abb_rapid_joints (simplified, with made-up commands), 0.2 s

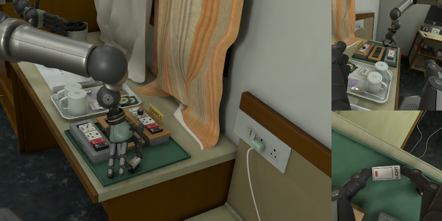R joints 102 77 -134 120 -76 -36 -56, 352 -519 42, 7 -44 -89, -98 -20 2, 50, tips 0 -37 145, 23 102 129, 0 31 147, -23 102 129. L joints 51 52 -50 91 -58 56 132, 511 106 284, -19 -98 -7, -98 18 10, 126, tips 0 76 145, 23 -74 147, 0 -74 147, -23 -74 147. Torso joints 695. Camera -506 -1253 927, 69 50 -52, 62 -78 8
T_ROB_R: MoveAbsJ [101.6,77.2,-133.9,120.5,-75.7,-36.4,-56.2], v10, fine, tool0;
T_ROB_R: g_MoveTo 50.3;
T_ROB_R: Set_thumb [0.0,-37.4,145.2];
T_ROB_R: Set_index [23.0,102.3,129.4];
T_ROB_R: Set_middle [0.0,30.6,146.9];
T_ROB_R: Set_ring [-23.0,102.4,129.4];
T_ROB_L: MoveAbsJ [50.5,51.6,-50.0,90.6,-57.5,55.9,131.7], v10, fine, tool0;
T_ROB_L: g_MoveTo 126.1;
T_ROB_L: Set_thumb [0.0,75.8,144.9];
T_ROB_L: Set_index [23.0,-74.1,146.5];
T_ROB_L: Set_middle [0.0,-74.1,146.5];
T_ROB_L: Set_ring [-23.0,-74.1,146.5];
Set_torso [694.5];

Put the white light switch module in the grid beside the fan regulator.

T_ROB_R: g_MoveTo 39.1;
T_ROB_R: Set_thumb [0.0,-31.8,145.2];
T_ROB_R: Set_index [23.0,102.5,129.2];
T_ROB_R: Set_middle [0.0,24.0,146.9];
T_ROB_R: Set_ring [-23.0,102.9,129.4];
